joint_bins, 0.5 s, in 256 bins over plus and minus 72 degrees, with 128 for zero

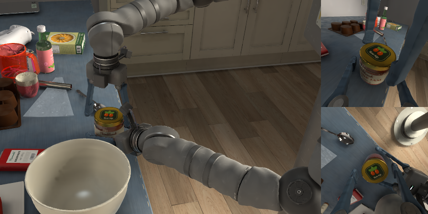R joints 77 3 -89 48 -130 98 -54, 651 -15 86, 0 0 -100, -93 36 0, 108. L joints 34 23 -55 78 -117 22 -36, 653 -19 29, 58 -71 -39, -77 -63 0, 112. Camera 550 833 694, -4 -83 -56, -100 2 5

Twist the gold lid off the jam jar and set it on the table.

128 128 128 128 128 128 128 146 128 128 128 128 128 128 128 150
